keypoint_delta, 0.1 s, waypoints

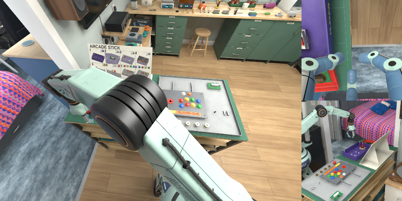R -314 548 273, 0 100 0, -62 0 -79, 29, tips 0 -23 146, 19 11 146, -19 11 146. Base. Camera 673, 0 83 56, 100 0 0

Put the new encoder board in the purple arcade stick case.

R499501500497499496502499503t500501500i500500500m500500500 B511480517
